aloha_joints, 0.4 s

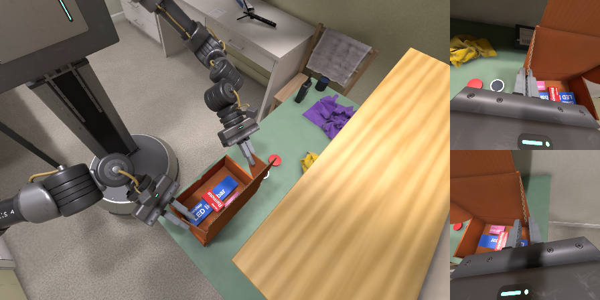R joints 54 20 -73 99 -22 -65 -94, 642 -27 176, 79 22 -57, 27 -96 0, 16. L joints 29 31 -31 106 -31 -57 -116, 651 225 178, 81 -15 -56, -19 -98 0, 2. Torso joints 730. Base. Camera 767 -67 720, -31 41 -86, 73 68 6
[0.503, 0.548, -0.545, 1.847, -0.536, -0.990, -2.026, 0.02, 0.938, 0.347, -1.273, 1.721, -0.382, -1.138, -1.635, 0.15, 0.730, 0.000, 0.000, 0.000]

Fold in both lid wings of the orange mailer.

[0.571, 0.512, -0.789, 1.860, -0.112, -1.248, -2.103, 0.00, 0.948, 0.307, -1.298, 1.696, -0.359, -1.147, -1.640, 0.22, 0.730, 0.000, 0.000, 0.000]
